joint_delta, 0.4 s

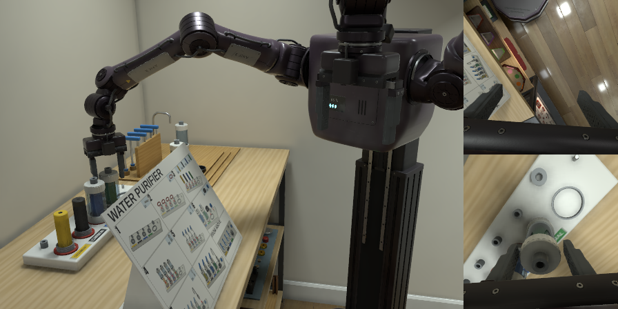R joints 112 15 133 65 52 39 106, 533 -529 910, 0 0 -100, -98 20 0, 65. L joints 158 29 -139 99 -78 53 140, 462 221 1178, 0 0 -100, 0 100 0, 110. Torso joints 708. Base. Camera 1057 584 1363, -64 -70 -32, -74 68 -2

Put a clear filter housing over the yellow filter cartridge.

R550486474524520525496500 L501501500501500500500500 B500500500
